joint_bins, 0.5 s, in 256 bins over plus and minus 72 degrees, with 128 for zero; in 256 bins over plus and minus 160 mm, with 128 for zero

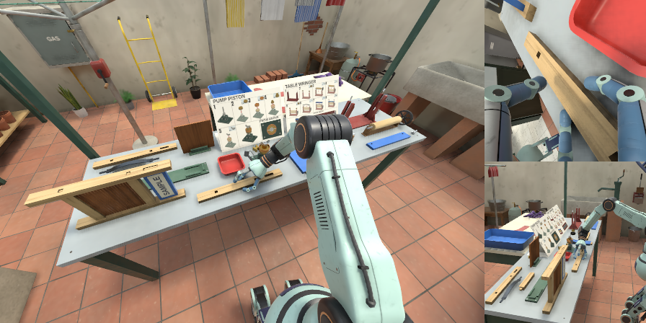R joints 6 54 84 54 69 35, 500 136 851, -18 77 -61, 13 -60 -79, 58, tips 0 -37 146, 32 19 146, -32 19 146. Torso joints 277. Base. Head -9 49. Camera 50 198 1525, 65 -10 -75, -16 -99 0

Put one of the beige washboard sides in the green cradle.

128 128 128 128 128 128 77 128 132 128 126 127 128 130 127 128 128 128 128 128 128 128
